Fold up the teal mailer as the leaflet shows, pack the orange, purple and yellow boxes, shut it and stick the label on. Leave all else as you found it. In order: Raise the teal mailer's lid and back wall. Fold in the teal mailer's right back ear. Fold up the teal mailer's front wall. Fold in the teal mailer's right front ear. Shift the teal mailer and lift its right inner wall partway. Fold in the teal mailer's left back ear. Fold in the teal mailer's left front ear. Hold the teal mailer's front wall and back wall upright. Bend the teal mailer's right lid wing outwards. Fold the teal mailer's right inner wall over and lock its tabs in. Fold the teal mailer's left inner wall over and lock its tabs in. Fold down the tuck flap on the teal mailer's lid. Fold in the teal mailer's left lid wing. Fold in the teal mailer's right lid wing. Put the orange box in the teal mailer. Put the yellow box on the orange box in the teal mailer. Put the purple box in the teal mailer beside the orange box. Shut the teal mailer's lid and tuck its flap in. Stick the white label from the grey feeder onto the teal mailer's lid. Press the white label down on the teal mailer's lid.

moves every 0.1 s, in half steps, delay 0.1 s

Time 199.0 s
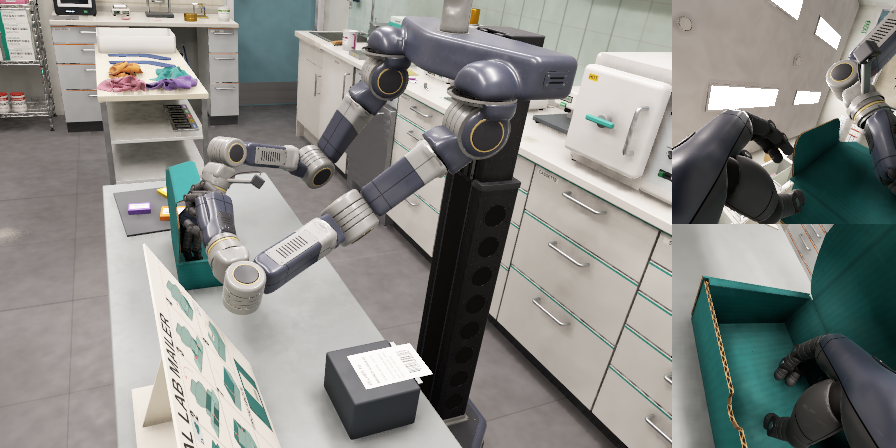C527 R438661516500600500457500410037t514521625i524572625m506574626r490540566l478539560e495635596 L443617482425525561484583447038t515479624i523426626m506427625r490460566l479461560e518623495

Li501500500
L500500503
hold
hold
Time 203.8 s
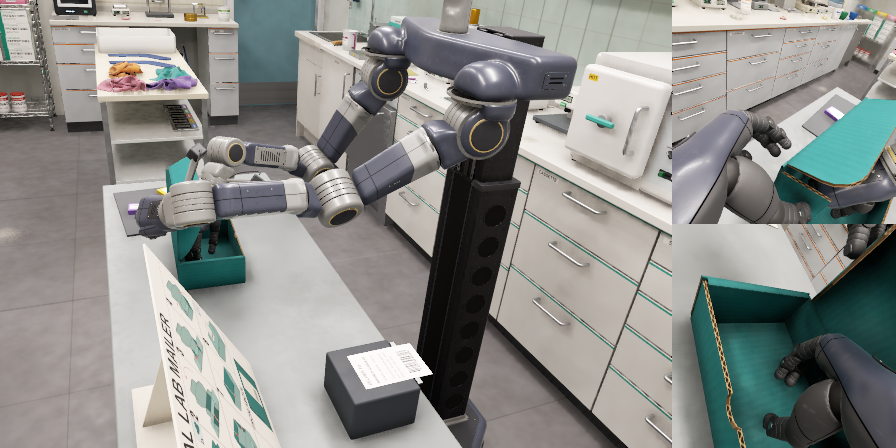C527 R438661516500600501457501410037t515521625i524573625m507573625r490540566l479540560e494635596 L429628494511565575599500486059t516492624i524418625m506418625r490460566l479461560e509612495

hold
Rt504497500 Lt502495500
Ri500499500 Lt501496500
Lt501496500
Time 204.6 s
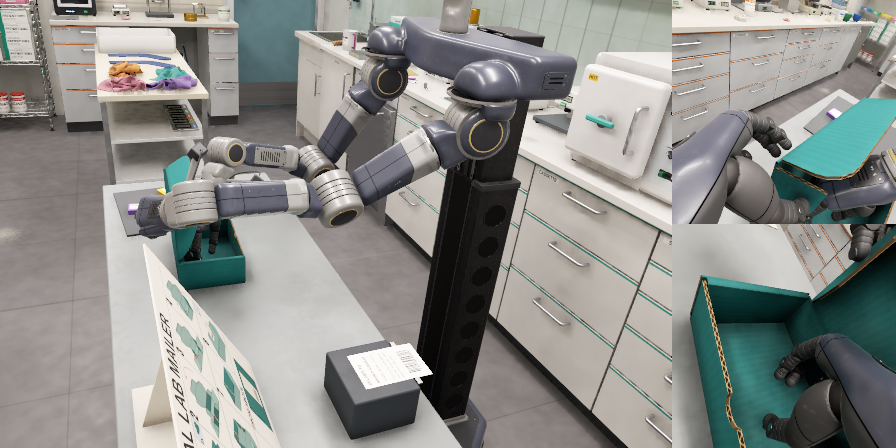C527 R438661516500600500457500410038t515520624i524573625m506573625r490540566l479540560e495635596 L429628494508565575599500489054t516489624i524420625m506420625r490460566l479461560e509612496

Rt503498501 L507504502501472502500i500505500m500505500
Ri500500501 L506504500501472502500i500505500m500505500
Rt503498501 L506504500500470500500i500505500m500505500
L506504500500472500500i500505500m500505500
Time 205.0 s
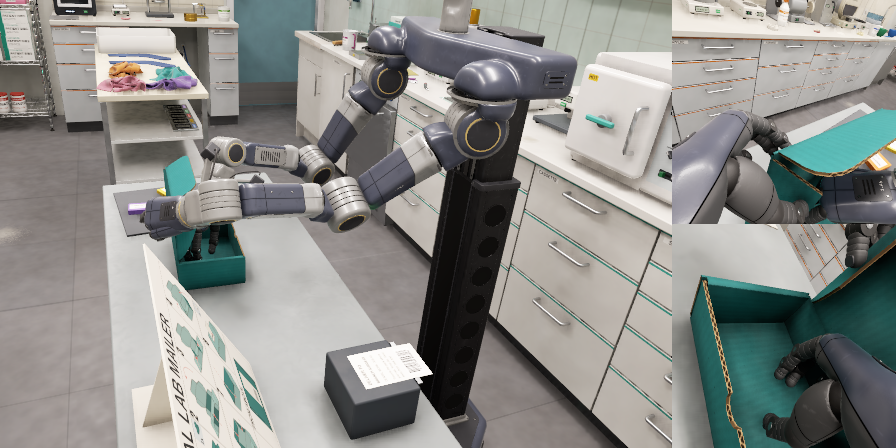C527 R438661517500600500457500410038t515520624i524573625m506573625r490540566l479540560e495635596 L429628494492564576600501510048t515490624i524427625m506427625r490460566l479461560e514619504

Li500505500m500505500
L501502502500496500500i500505500m500505500
Li500505500m500505500
Ri499500500 Li500505500m500505500
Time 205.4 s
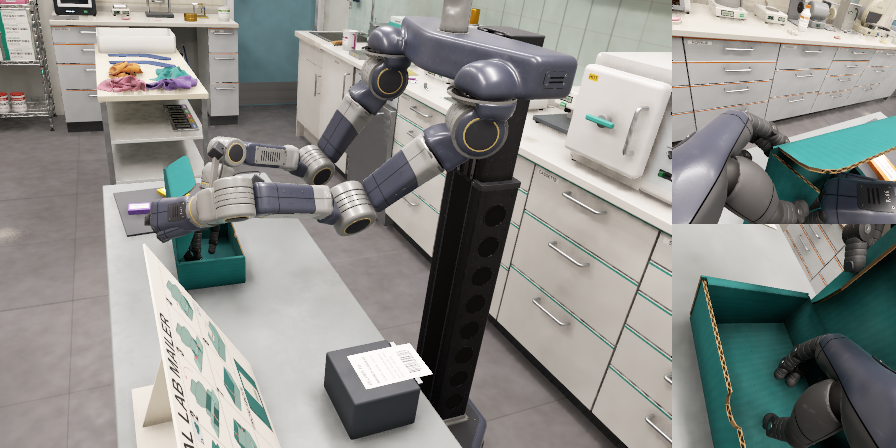C527 R438661517500600500457500410037t515520625i524573626m506573625r490540566l479540560e495635596 L430629494485565575598501519042t514490624i524433625m506433625r490460566l479461560e517623508

Li500505500m500505500
Li500505500m500505500
Li500506500m500505500
Li500506500m500505500
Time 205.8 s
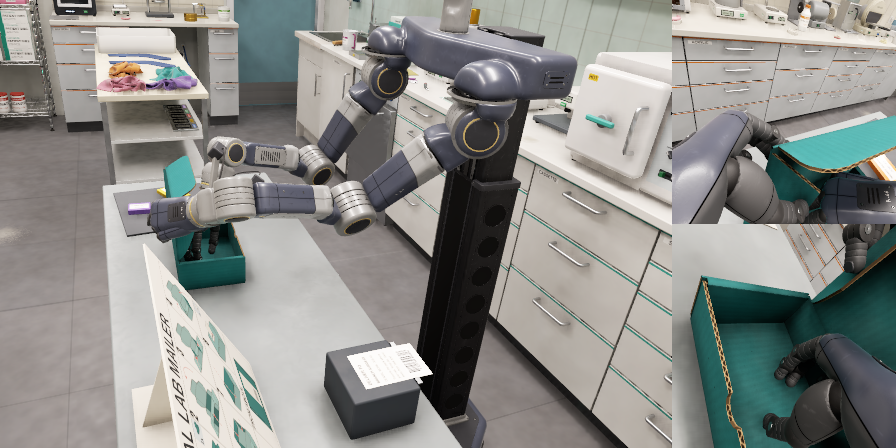C527 R438661516500600500457500410037t515520624i524573626m506573625r490540566l479540560e495635596 L430629494485565575598501519036t515490624i524439626m506439626r490460566l479461560e517623508

Li499501500m500505500
Ri500501499 Lm500506500
Lm500503499
Lt501479498i499510497m500507496r500500498l500500499
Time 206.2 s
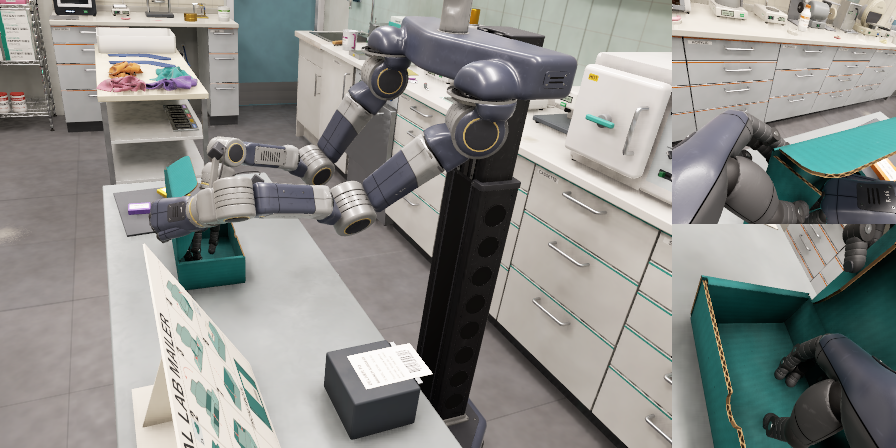C527 R438661517500600500457500410037t515521624i524574625m506573625r490540566l479540560e495635596 L430629494485565575598501519033t515491624i523441626m506444626r490460566l479461560e517623508

Lt503463493i497517494m499513492r500500497l501500497
Ri500500501 Lt504456487i496521491m498518489
Rm501500501 Lt503470489i497517491m498516490r500500497l501499497
Ri500499501 Lt502474489i495519492m498518491r500500497
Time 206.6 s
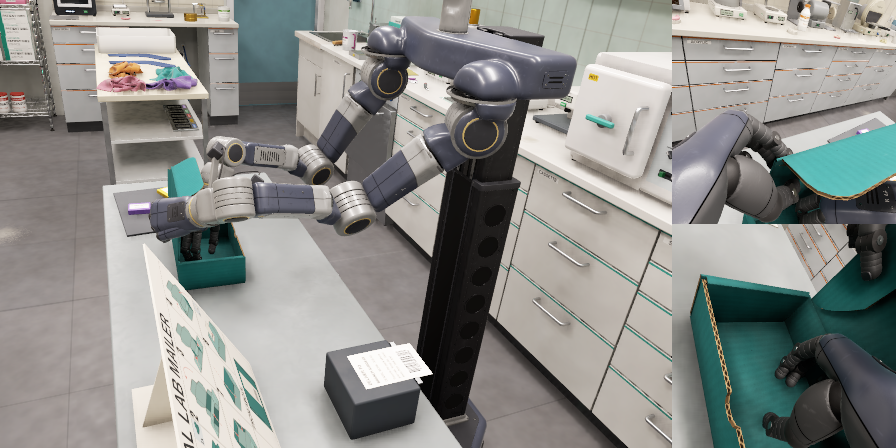C527 R438661517500600501457501410037t516521624i524574625m506573625r490540566l479540560e494635596 L430629494485565575598501519002t516468622i523451623m506451622r490460563l479461557e517623508

Lt501482494i496515495m498515494l500500498
Rt501497500m500501500 Lt501481493i497515494r500500497l500500498
Lt501483494i497511495m499511494l500500498
Lt501480493r500499497l500499498
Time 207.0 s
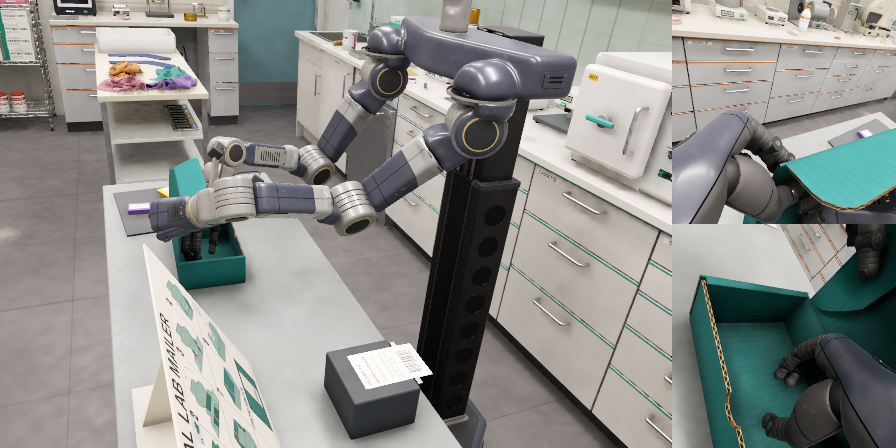C527 R438661517500600500457500410037t516520624i524573625m507573625r490540566l479540560e495635596 L430629494484565575598501519002t515471623i523454624m506455623r490460560l479460554e517623508

Lt501486496i497507497m499507496r500500499l500500499
Rm500501501 Lt500496499i500502499m500502499r500500501l500500501
Ri500501500 Lt500501500i501499500m500499500
Rt501498501 Lt500502500i502497500m499498500
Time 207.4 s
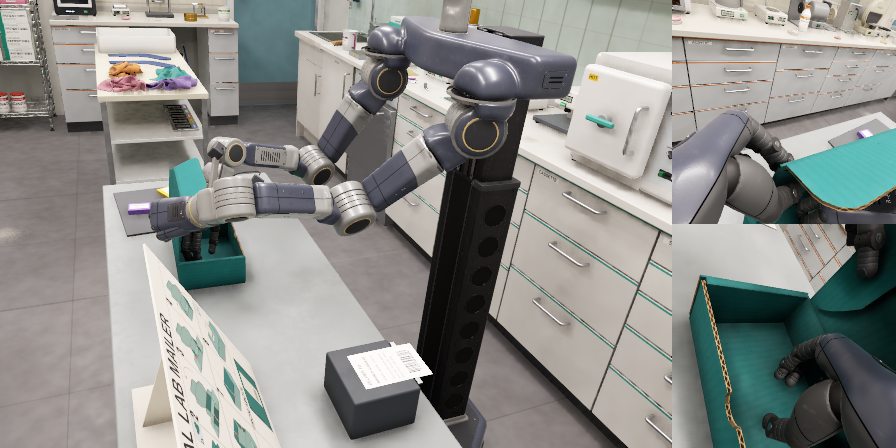C527 R438661517500600500457500410038t516520624i524573625m506573625r490540566l479540560e495635596 L430629494484565575598501519004t516472623i523454624m507454624r490460559l478460554e517623508

Lt500503500i501496501m500497500
Lt500504500i501493500m500493500r500500501
Lt500511500i501480500m499481500r500500502l501501502
Rt500497501 Lt500517500i500471499m499473500r500500504l501501504
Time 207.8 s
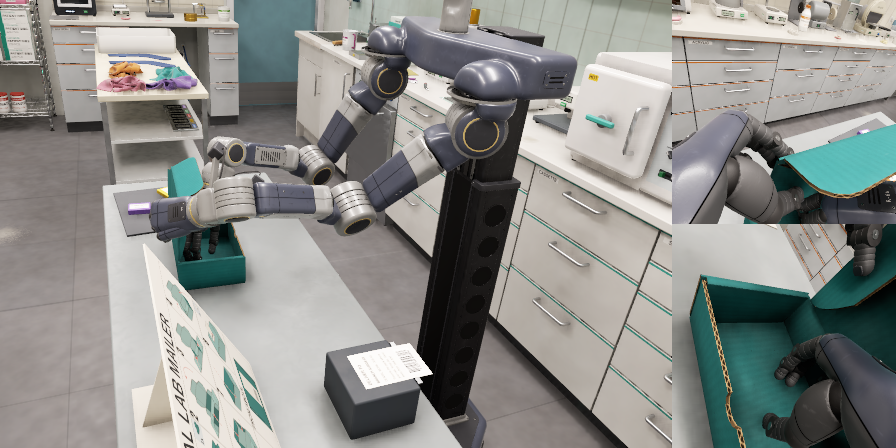C527 R438661517500600500457500410038t516520624i524573625m506573625r490540566l479540560e495635596 L430629494485565575598501519016t515478624i524447625m506447624r490460560l478460554e517623508

Lt500516500i499475499m500478501l500501504
Lt500511500i499490500m500489501r500500503l500500502
Rm500501500 Li500500501m501498501r500500502l500500502
Lt500501500i500503501
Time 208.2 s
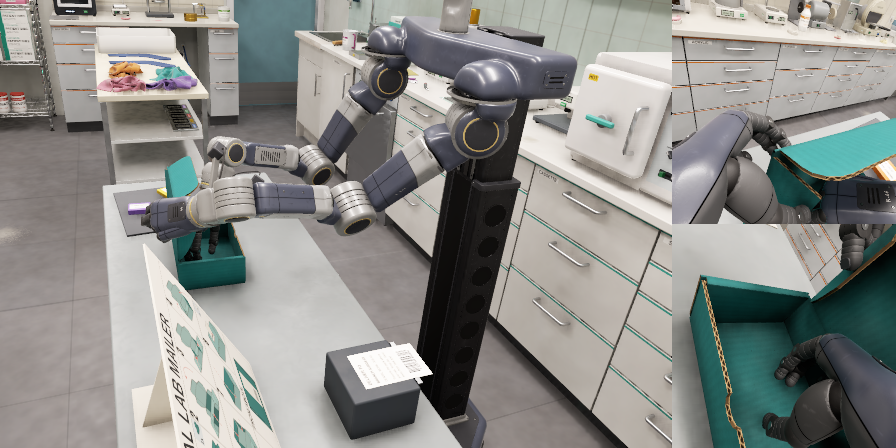C527 R438661517500600501457500410037t515521625i524573625m506573625r490540566l479540560e495635596 L430629494485565575598501519059t515496624i524421624m506423625r490460565l479461558e517623508

L500500500500504500500t501498500
L500498500500516500500t501497500
L499496498500526500500t501496501r500500501
L499496496499530498500t500495501
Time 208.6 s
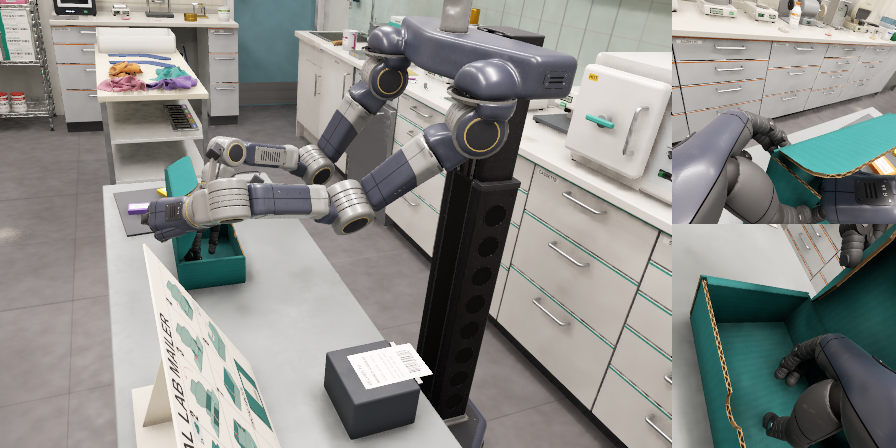C527 R438661517500600501457500410037t515521625i524573625m506574625r490540566l479540560e495635596 L430628494491565576599501511057t515495624i524423625m507424625r490460566l479461560e516621506

L502498496499530498500t500495501
L503496492496530501500t500495500
L508496482491528502500t500496500
Rt499496500 L517496464484520503500t500498500
